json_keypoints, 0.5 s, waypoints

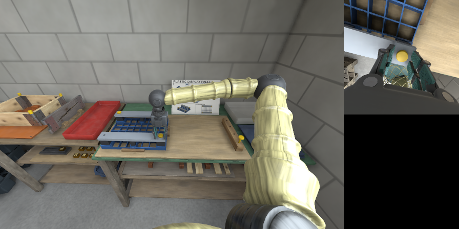R 612 -260 125, 0 0 -100, -55 -84 0, 43. Base. Head -31 35. Camera 126 -46 627, 70 -42 -57, -52 -86 0
{"arm": {"points": [611.5, -259.1, 244.7, 629.2, -233.1, 124.6, 594.7, -286.0, 124.7]}, "base": [0.0, 0.0, 0.000], "head": [-0.542, 0.604]}

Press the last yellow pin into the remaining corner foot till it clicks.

{"arm": {"points": [581.5, -289.2, 269.2, 610.3, -265.9, 150.7, 575.9, -318.8, 148.8]}, "base": [0.2, 0.0, 0.000], "head": [-0.540, 0.605]}
